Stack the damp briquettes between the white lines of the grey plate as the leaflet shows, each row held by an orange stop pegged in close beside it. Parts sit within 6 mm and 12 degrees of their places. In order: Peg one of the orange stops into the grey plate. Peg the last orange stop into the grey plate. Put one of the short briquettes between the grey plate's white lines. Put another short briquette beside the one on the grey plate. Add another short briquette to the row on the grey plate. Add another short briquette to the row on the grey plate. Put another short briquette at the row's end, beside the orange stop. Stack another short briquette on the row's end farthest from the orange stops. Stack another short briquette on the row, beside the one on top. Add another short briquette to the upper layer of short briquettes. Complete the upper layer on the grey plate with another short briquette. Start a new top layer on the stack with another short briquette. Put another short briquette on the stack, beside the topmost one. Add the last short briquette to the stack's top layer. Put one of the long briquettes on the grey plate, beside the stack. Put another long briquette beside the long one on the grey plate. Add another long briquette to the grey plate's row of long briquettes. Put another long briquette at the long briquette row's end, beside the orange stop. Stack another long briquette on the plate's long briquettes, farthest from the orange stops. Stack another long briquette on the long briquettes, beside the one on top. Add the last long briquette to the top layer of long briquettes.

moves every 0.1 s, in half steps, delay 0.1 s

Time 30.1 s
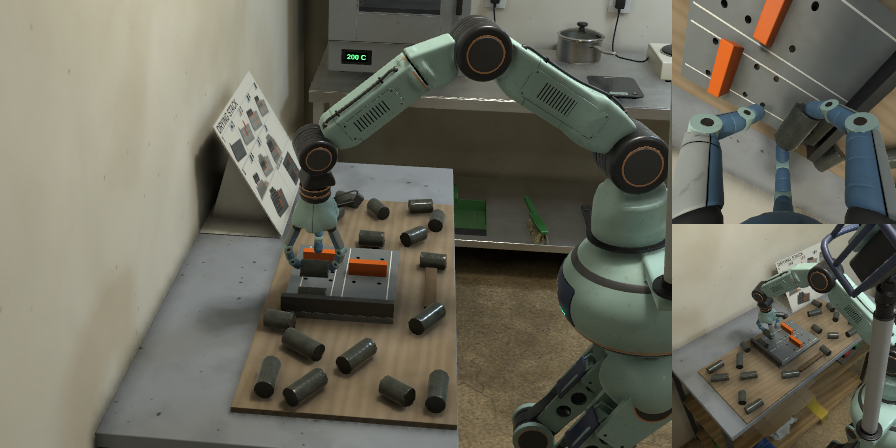C526 R498723659502599515489515402056t500467645i533517646m466517646e570615656

hold
hold
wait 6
R500518500
R500536497
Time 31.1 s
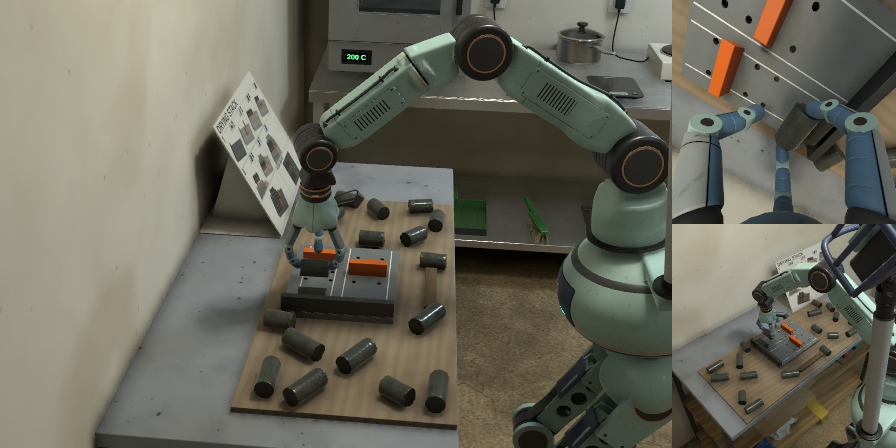C526 R498723659502599515489515402056t500467645i533517646m466517646e570615657

R500544497
R500540497
R500528494
R498516490500498500500
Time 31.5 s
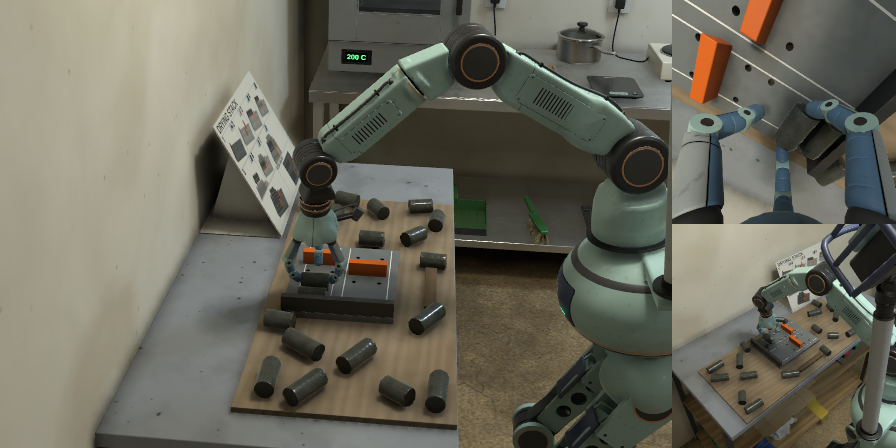C526 R498731658502599515489515402056t500467645i533517646m466517646e567619656

R499508492t500496501i497501500m503501500
Rt500491501i503504501m497504501
R501504498t500487501i507507501m493507501
Ri508507500m493507500
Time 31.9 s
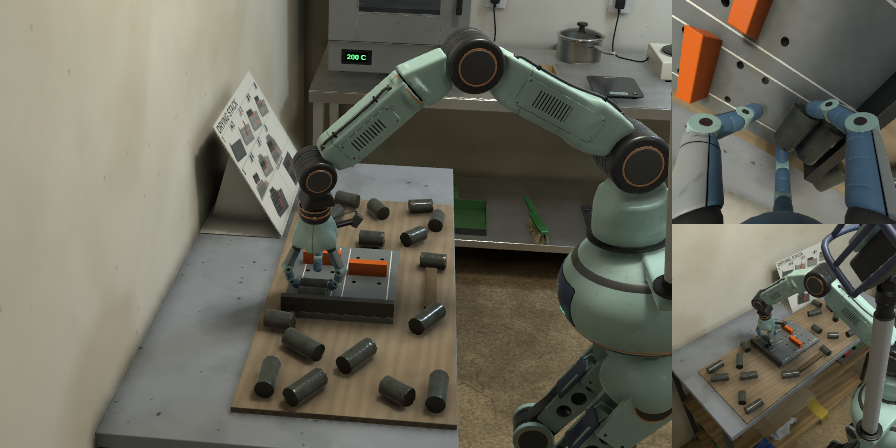C526 R498733657502599515490515402060t500462646i534517646m465518646e566621655

Ri505504500m495504500
hold
hold
hold
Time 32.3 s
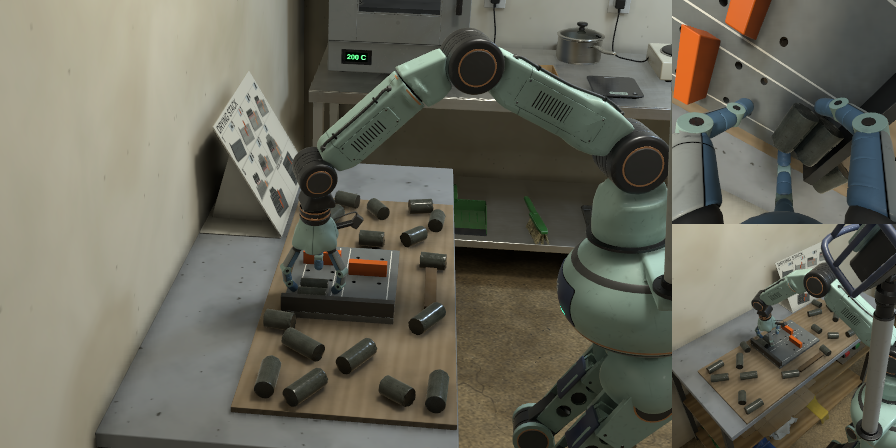C526 R498734657502599515490515402079t500453647i541524646m459524647e566621655

R500478500
R498458506t500499500i501500500
R489456528500502500500
R478466555
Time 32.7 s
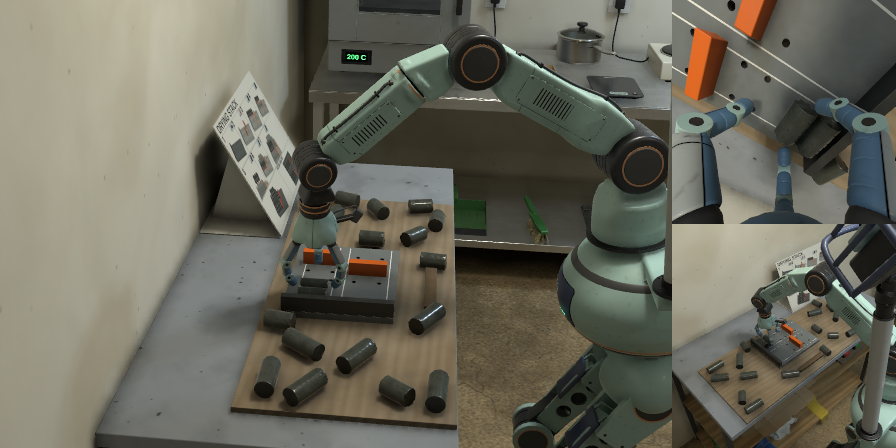C526 R498729657502599515490515402079t500453647i541524647m459524647e568618656

R475478587501502498500
R479488609503504500500
R497494619503504500500
R519498621503504500500
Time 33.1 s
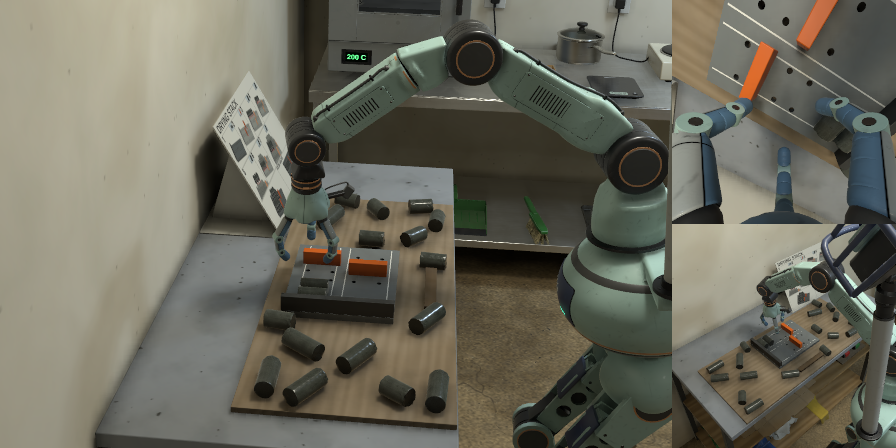C526 R493724674502599516488516402080t500452647i541524646m459524647e567619664

R542500613503504500500
R559500602503504500500
R577502594506504500500
R588504585
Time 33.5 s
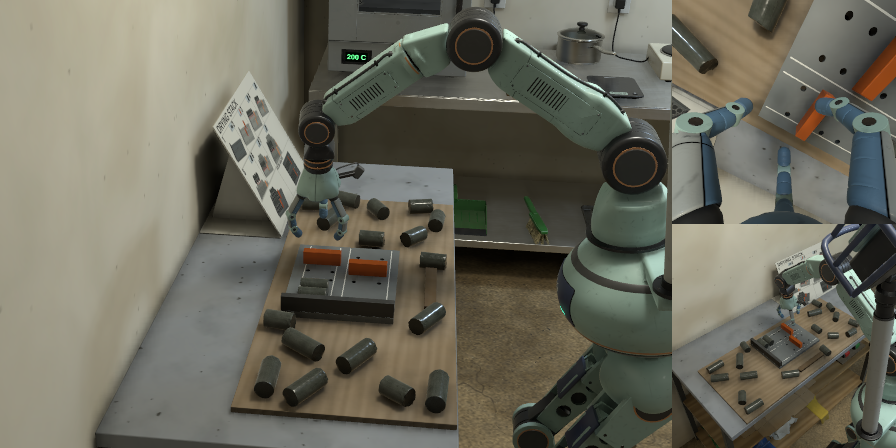C526 R499724696503599517485517403080t500452647i541524646m459524647e571615675

R594506575503502500500
R594508566
R580512549501502498500
R559514533
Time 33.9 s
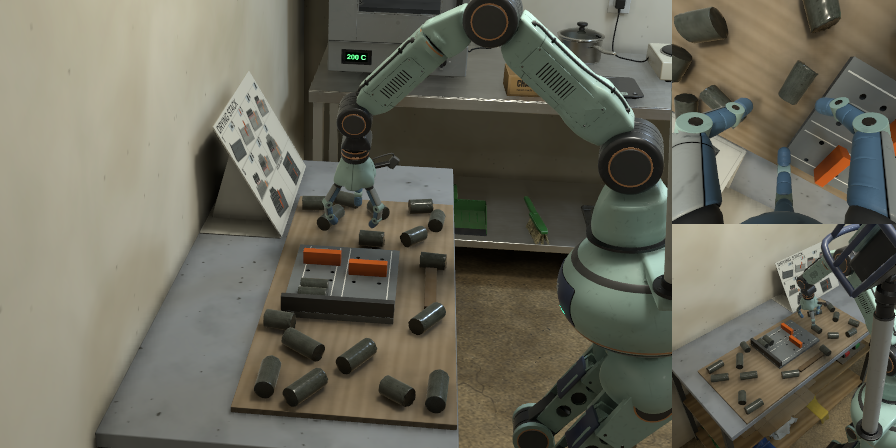C526 R521725715503598519484519403080t500452647i542524646m459524647e580606682

R529510515
hold
R500500500
hold
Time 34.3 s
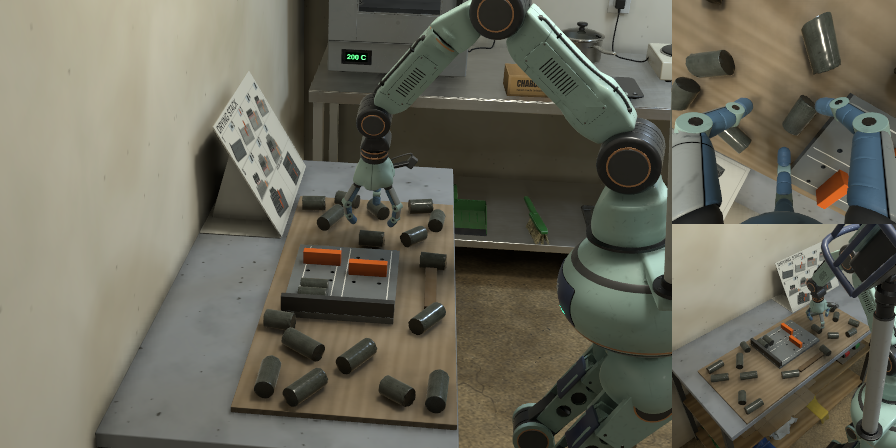C526 R529727720503598519483519403080t500452647i542524646m459524647e582604684

R500502500
R498516499500502500500
R498530499t500501500i499500500m501499500
R498536499t500505499i494497499m506497499
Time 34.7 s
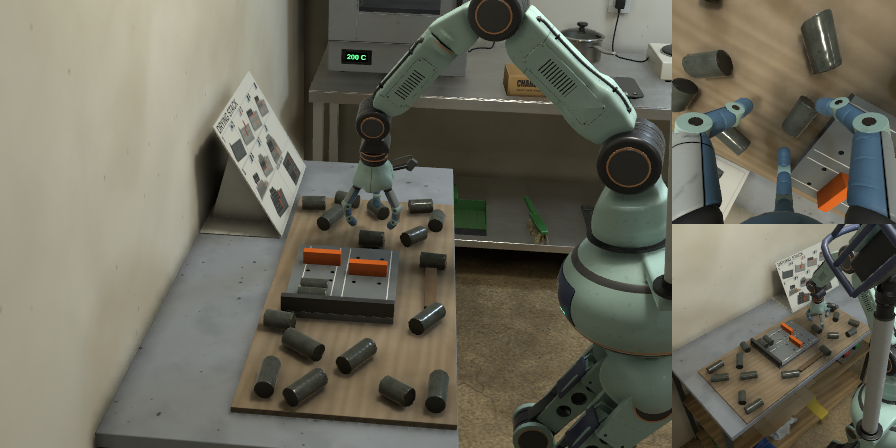C526 R529729720503598519482520404080t500452647i542524646m459524647e582604684

R498538499t500505500i496498500m504498500
R500528500t500512500i490494500m510494500
R500520500t500512500i490494500m510494500
R500510500t500511500i490494500m510494500
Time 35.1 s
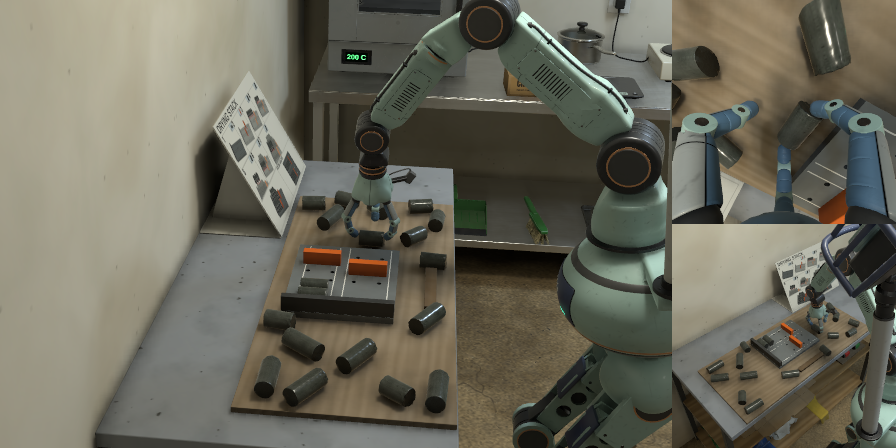C526 R529736720504598519482520404062t500462647i534520646m466520647e578609686

R500506500t500499499i497499499m503499499
Rt500499499i494499498m506499498
Rm506499498
Ri494499499
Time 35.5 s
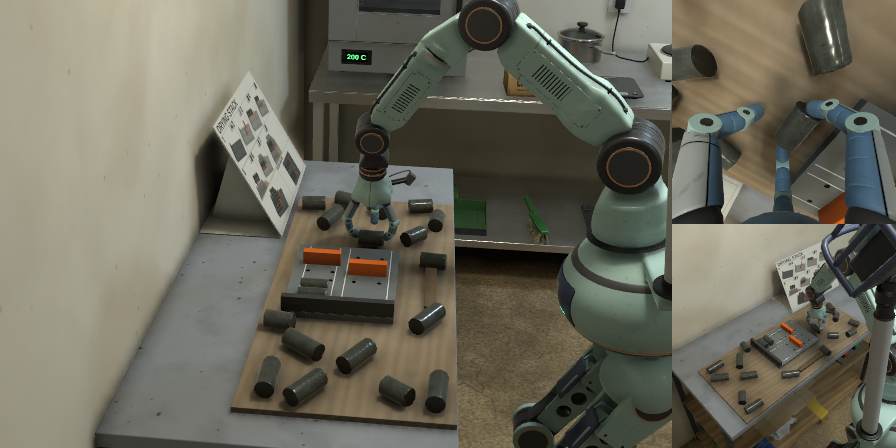C526 R529737719503598519482519404057t500466646i534517646m467517646e578609686

hold
hold
R502484501
R498460499
R492440485
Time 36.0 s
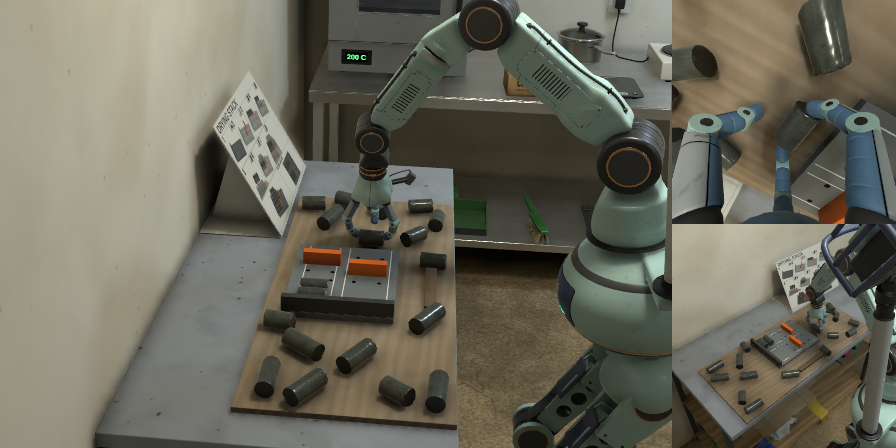C526 R529736719504598519482519404057t500466645i534517646m467517646e578609686

R482432466
R465438440498498499500
R449452416497496500500
R442466402497496500500
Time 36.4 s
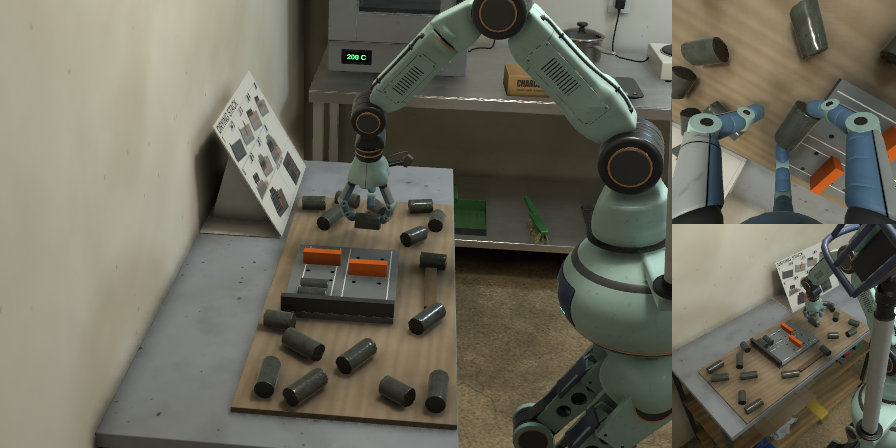C526 R525723712503598519483519403057t500466645i534517646m467517646e582602680

R442480399497496500500
R441490398497496500500
R441498395496496502500
R441508395496496502500
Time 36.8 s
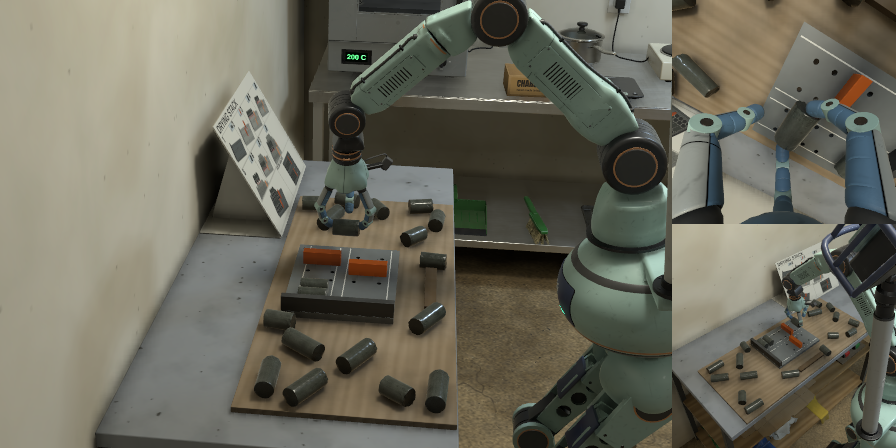C526 R512718691503598518486518403057t500466645i534517646m467517646e579604671

R445514404497496500500
R457524425497496500500
R471530451
R486520477
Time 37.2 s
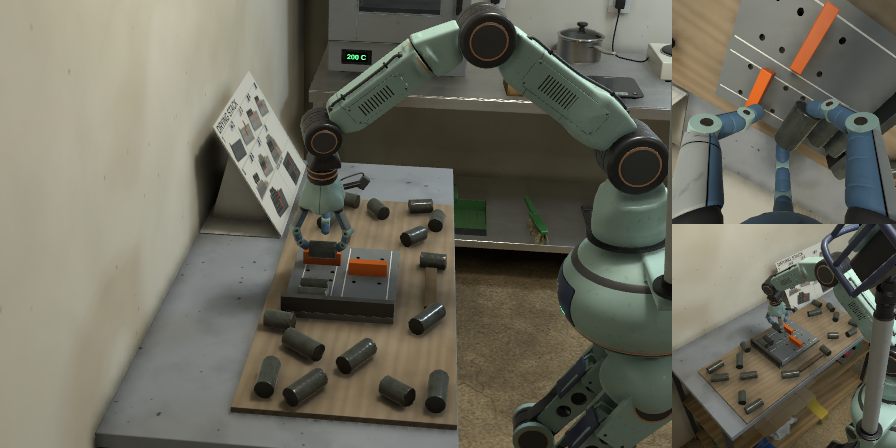C526 R501721671503599516489516402057t500466645i534517646m467517646e572612662

R495508493
hold
hold
hold
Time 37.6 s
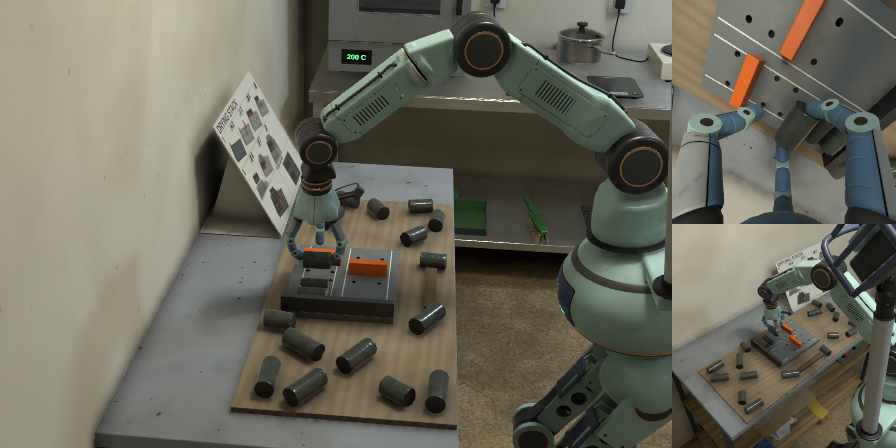C526 R499723667502599516489516402057t500466645i534517646m467517646e570614661

hold
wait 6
R501516498
R500534497
R500544497498502499500
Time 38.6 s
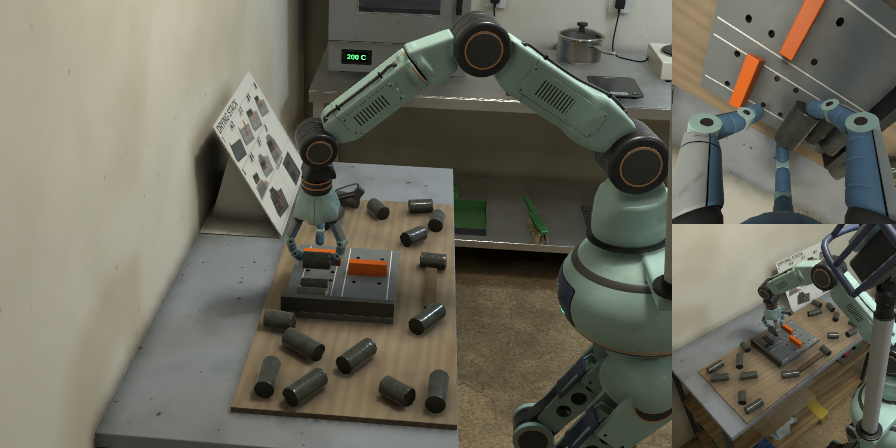C526 R499724667502599515489515402057t500466645i534517646m467517646e570615661

R498538496
R499528492499500502500
R499516489
R499508492t500497501i497501500m502501500
